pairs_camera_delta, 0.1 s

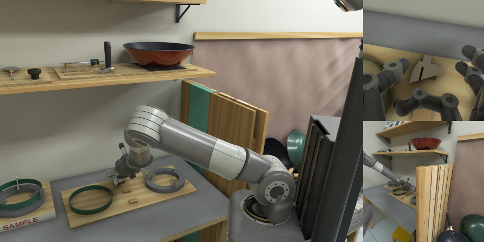R -301 244 1391, -50 38 78, 79 -17 59, 78, tips 0 -35 175, 30 71 178, 0 66 178, -30 -25 119. Base. Camera 809, 4 -93 -35

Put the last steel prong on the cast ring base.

position x=-4 y=+11 z=+3 rotation rx=+0.6 ry=+1.8 rz=+0.5 grip=-1 thumb thumb_x=+0 thumb_y=-1 thumb_z=+0 index index_x=+0 index_y=+0 index_z=+0 middle middle_x=+0 middle_y=+0 middle_z=+0 ring ring_x=+0 ring_y=+0 ring_z=+0
